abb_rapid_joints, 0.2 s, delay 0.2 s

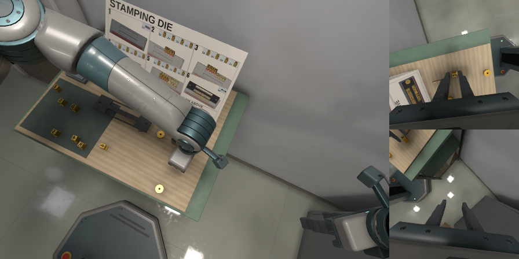R joints 99 74 -90 110 95 -97 -2, 511 -476 205, 0 1 -100, 61 -79 0, 50. L joints 96 -1 -109 92 96 -71 -1, 525 -124 66, 0 0 -100, -100 4 0, 26. Torso joints 732. Base. Camera 381 -155 717, 35 7 -94, 46 -88 10
T_ROB_R: MoveAbsJ [99.2,74.3,-90.1,109.7,95.4,-96.9,-2.1], vmax, fine, tool0;
T_ROB_R: g_MoveTo 50.0;
T_ROB_L: MoveAbsJ [96.3,-1.2,-108.7,92.1,95.8,-70.7,-1.0], vmax, fine, tool0;
T_ROB_L: g_MoveTo 26.0;
Set_torso [731.6];
Set_base [0.0,0.0,0.0];

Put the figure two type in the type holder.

T_ROB_L: MoveAbsJ [94.7,-1.6,-109.7,91.7,94.4,-69.8,-0.1], vmax, fine, tool0;
